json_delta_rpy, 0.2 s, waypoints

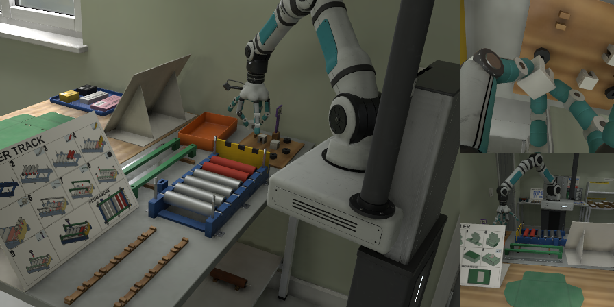R 550 -325 138, 0 -1 -100, -50 -87 1, 25, tips 0 -20 146, 109 -35 131, 11 18 146, -11 18 146, -109 -36 131. Base. Camera -289 1046 756, 51 -75 -42, -81 -58 7

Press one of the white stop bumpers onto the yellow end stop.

{"arm": {"position": {"x": -13.0, "y": 36.5, "z": 1.1}, "rotation": {"roll": 0.6, "pitch": 0.1, "yaw": 18.7}, "grip": 0.06, "thumb": {"thumb_x": 0.0, "thumb_y": 29.5, "thumb_z": -21.1}, "index": {"index_x": 2.1, "index_y": -0.7, "index_z": -2.0}, "middle": {"middle_x": -13.0, "middle_y": -23.9, "middle_z": -17.0}, "ring": {"ring_x": 13.0, "ring_y": -23.0, "ring_z": -16.0}, "little": {"little_x": -2.3, "little_y": -0.8, "little_z": -2.2}}}
